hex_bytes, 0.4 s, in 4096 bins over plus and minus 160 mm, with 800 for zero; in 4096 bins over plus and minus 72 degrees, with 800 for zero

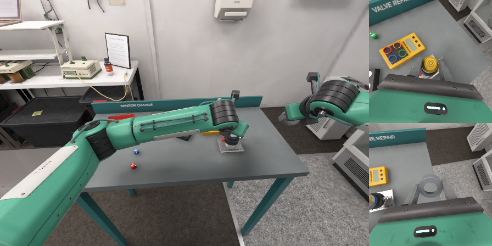R 399 359 465, 17 75 63, 98 -21 -2, 59. L 194 418 459, 42 74 53, 78 0 -63, 43. Camera 511, 0 64 77, 100 0 0

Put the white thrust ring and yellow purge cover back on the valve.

8017FE8008008008008EC7C77FE83F800800800B2B
